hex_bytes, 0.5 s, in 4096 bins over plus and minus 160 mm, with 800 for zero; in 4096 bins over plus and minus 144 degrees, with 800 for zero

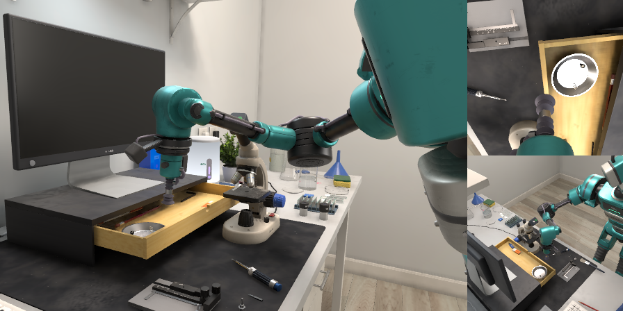R -118 195 637, -8 100 3, -95 -8 29, 40. Camera 1079, 1 16 99, 100 -3 0

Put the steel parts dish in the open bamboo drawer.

83175C78B7F17F97FF000
